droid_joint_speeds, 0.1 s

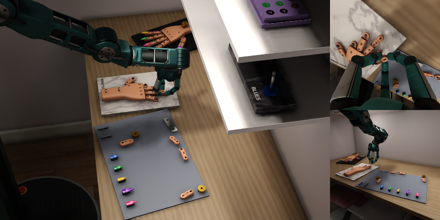R joints -3 49 27 44 -87 84, 562 115 76, -15 7 -99, 9 -99 -8, 14, tips 0 -16 152, 13 7 152, -14 8 153. Torso joints 742. Base. Camera 336 -1238 1389, 12 69 -72, 99 -16 0

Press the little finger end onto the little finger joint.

[0.00, 0.01, 0.00, 0.00, -0.01, 0.01, 1.00, 0.000, 0.000, 0.000, 0.000, 0.000, 0.000, 0.000, 0.000, 0.000, -0.098, 0.000, 0.000, 0.00]
